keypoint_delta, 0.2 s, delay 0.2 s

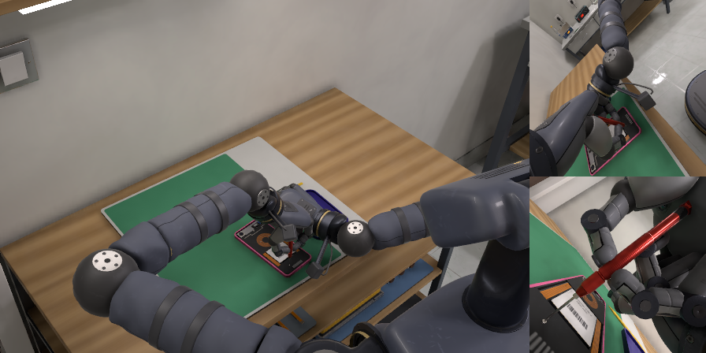R 26 960 977, -51 64 58, -65 -73 23, 0, tips 35 65 102, 20 42 63, 5 40 64, -10 38 59, -22 37 55. L 73 944 849, -6 100 -2, -82 -6 -56, 0, tips 17 -34 106, 19 -54 108, 6 -45 63, -10 -43 56, -22 -42 51. Base. Camera 1796, 2 66 75, 100 -2 0

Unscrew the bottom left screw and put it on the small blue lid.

R500500500t500500500i500500501m500500500r500500500l500500500 L496501503516501490494500496t500496497i502506497m500500500r500500500l500500501
